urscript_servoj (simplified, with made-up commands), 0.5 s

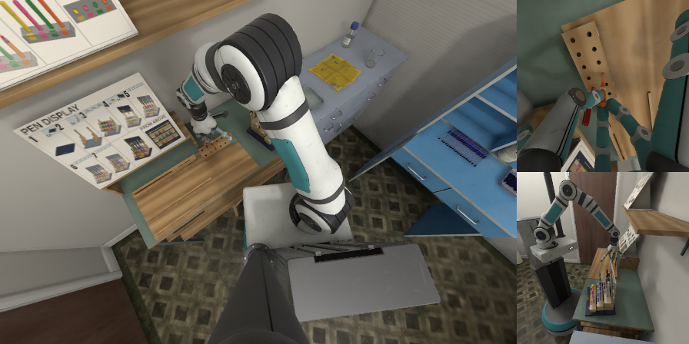R joints -41 34 102 0 44 -99, 469 359 1008, 0 0 -100, -76 65 0, 8, tips 0 -12 147, 113 -37 129, 7 9 147, -7 9 147, -113 -37 129. Torso joints 786. Base. Camera -2 183 1705, 36 -4 -93, -11 -99 0
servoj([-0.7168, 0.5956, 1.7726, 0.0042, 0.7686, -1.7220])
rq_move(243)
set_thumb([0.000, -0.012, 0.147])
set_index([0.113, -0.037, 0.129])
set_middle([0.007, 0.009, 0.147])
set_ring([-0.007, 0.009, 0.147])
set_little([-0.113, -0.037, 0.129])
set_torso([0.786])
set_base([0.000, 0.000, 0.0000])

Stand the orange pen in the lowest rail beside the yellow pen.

rq_move(255)
set_thumb([0.000, -0.006, 0.144])
set_index([0.107, -0.035, 0.134])
set_middle([0.003, 0.005, 0.144])
set_ring([-0.003, 0.005, 0.144])
set_little([-0.107, -0.035, 0.134])
set_base([0.000, 0.000, -0.0001])
